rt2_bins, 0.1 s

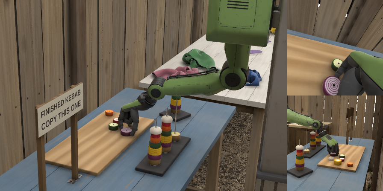R 454 -240 31, 9 19 -98, 89 -46 0, 28, tips 15 16 125, 15 76 126, 6 44 74, -10 40 66. Base. Camera -91 1356 802, 27 -90 -35, -95 -30 3

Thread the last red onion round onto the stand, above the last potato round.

0 128 128 128 128 128 128 221 128 129 128 128 127 128 128 128 128 128 128 128 128 128 128
